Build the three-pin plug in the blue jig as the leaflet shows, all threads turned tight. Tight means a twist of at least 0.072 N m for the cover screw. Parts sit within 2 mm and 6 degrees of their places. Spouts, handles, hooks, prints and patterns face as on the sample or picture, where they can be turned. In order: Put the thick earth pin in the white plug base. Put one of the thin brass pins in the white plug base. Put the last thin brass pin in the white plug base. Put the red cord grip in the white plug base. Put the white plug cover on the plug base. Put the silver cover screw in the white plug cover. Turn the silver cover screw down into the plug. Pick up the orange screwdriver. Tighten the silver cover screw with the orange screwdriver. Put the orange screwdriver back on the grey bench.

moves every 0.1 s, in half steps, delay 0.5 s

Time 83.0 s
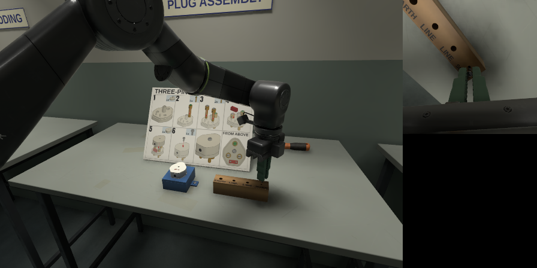C522 R541586376500600500570500571007e472487330

R389498532500426500500
R386498531500426500500
R386498531500426500500
R389502529500426500500
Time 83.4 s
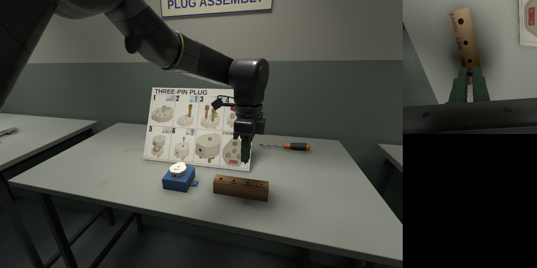C522 R523573382501600500522500598007e458473329

R396516529498428501500
R410530524499434503500
R442540515501450502500
R473540506500468500500
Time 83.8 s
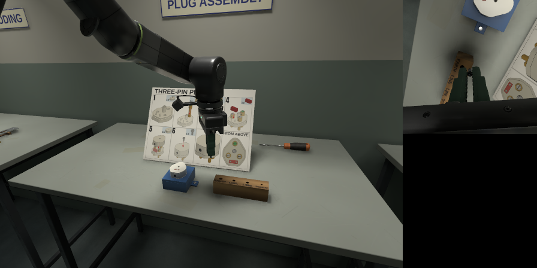C522 R501573388501600500472500596007e448468329

R491526501500484500500
R497510499
hold
R499500498500500500500
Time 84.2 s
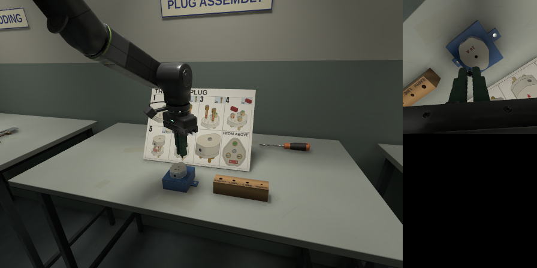C522 R480578394500600500428500569007e437465332

hold
R501498497
hold
hold
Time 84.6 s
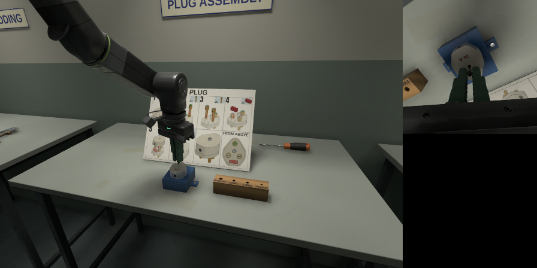C522 R478583395500600500421500561007e436467335

hold
R501498497
hold
hold
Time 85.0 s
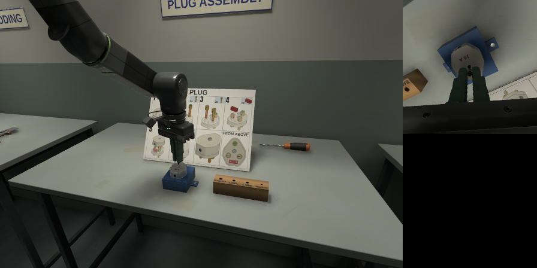C522 R478583395500600500421500561007e436467335

hold
R499502498
R498506497
R498508497
R499508498
R499510498
R499510498
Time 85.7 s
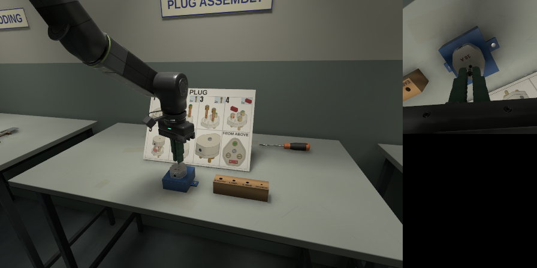C522 R479583394500600500421500561007e436467335

R499508498
R499508498
R499508498
hold
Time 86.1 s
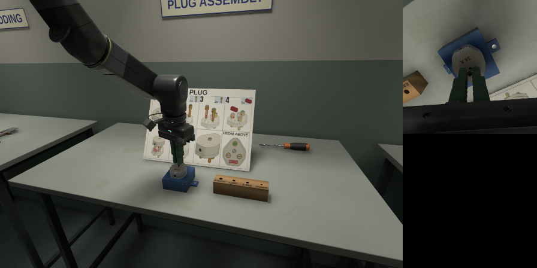C522 R479585394500600500421500561007e436468336

hold
R499500498500528500500
R499500498500558500500
R499500498500582500500
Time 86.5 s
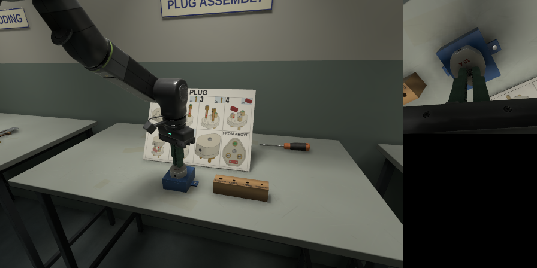C522 R479587394500600500421500561007e437469336

R499500498500598500500
R499500498500604500500
R501500497500606500500
R499500496500606500500
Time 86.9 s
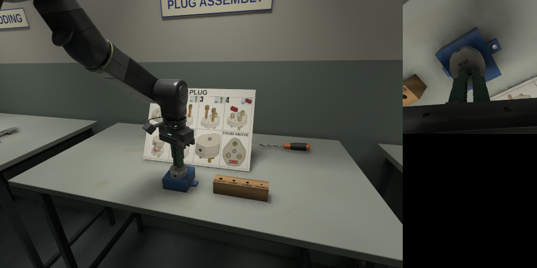C522 R479587394500600500426500568007e437469337

R498500497500606500500
R498500497500606500500
R498500497500606500500
R499500496500606500500
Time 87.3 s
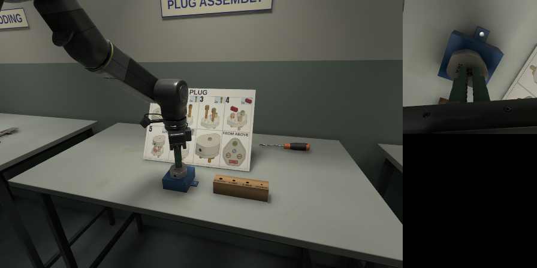C522 R478587394500600500488500599007e437469337

R499502496500606500500
R499502496500606500500
R499502496498606501500
R498502497498606501500
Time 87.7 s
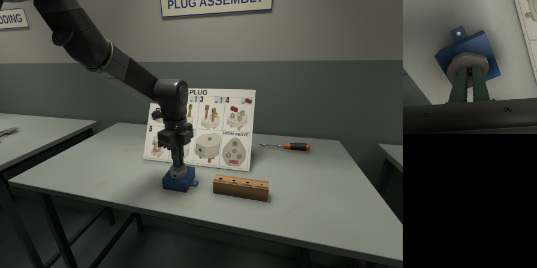C522 R479587394500600500564500577007e437469337

R498500497500606500500
R498500497500606500500
R498500497500608500500
R498500497500608500500
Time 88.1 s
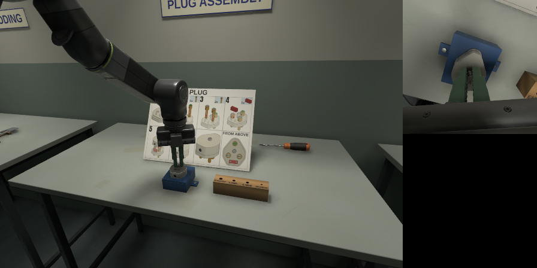C522 R479587394500600501600500507007e437469336

R498500497500606500500
R498500497500606500500
R498500497500606500500
R498500497500606500500
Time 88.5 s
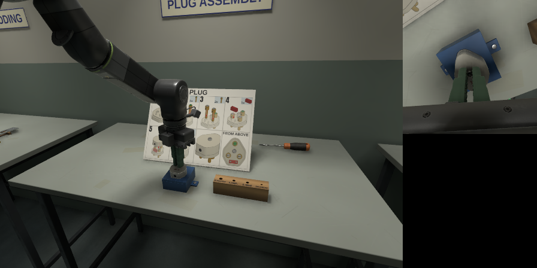C522 R479587394500600501574500432007e437469337

R498500497501606502500
R498500497501606502500
R498500497500606500500
R499502498500606500500
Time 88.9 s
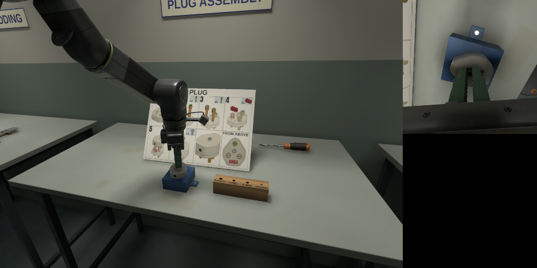C522 R479587394501600500501500400007e437469337

R499500498500602500500
R499500498500588500500
R499500498500570500500
R499500498500540500500
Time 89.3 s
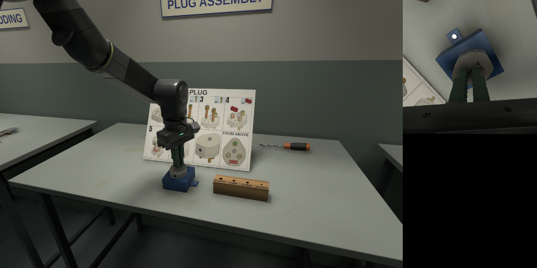C522 R479587394500600501428500431007e437469336

hold
R499500498500502500500
hold
hold
